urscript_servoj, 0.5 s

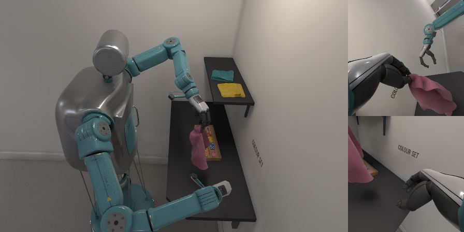R joints 41 55 -32 92 89 -56 1, 530 -271 166, -9 45 -89, 93 35 8, 36, tips 15 21 125, 21 72 125, 4 72 126. L joints 119 26 -105 114 58 -36 59, 475 -59 341, 22 -26 -94, -56 75 -34, 0, tips 17 -43 123, 22 -56 125, 5 -47 121. Torso joints 319. Base. Camera 345 -793 961, 0 79 -61, 100 2 3
servoj([0.7184, 0.9624, -0.5655, 1.6099, 1.5464, -0.9777, 0.0152]) # right
rq_move(159) # right
set_thumb([0.015, 0.021, 0.125]) # right
set_index([0.021, 0.072, 0.125]) # right
set_middle([0.004, 0.072, 0.126]) # right
servoj([2.0736, 0.4550, -1.8283, 1.9846, 1.0193, -0.6219, 1.0316]) # left
rq_move(255) # left
set_thumb([0.017, -0.043, 0.123]) # left
set_index([0.022, -0.056, 0.125]) # left
set_middle([0.005, -0.047, 0.121]) # left
set_torso([0.319])
set_base([0.000, 0.000, 0.0000])

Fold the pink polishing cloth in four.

servoj([0.7246, 0.9153, -0.5361, 1.5035, 1.7153, -1.0659, -0.0728]) # right
set_middle([0.004, 0.072, 0.125]) # right
servoj([2.1158, 0.4367, -1.8921, 1.8542, 1.7194, -0.4312, 0.2105]) # left
rq_move(253) # left
set_thumb([0.021, -0.077, 0.102]) # left
set_index([0.019, -0.029, 0.111]) # left
set_middle([0.005, -0.042, 0.118]) # left
set_torso([0.318])
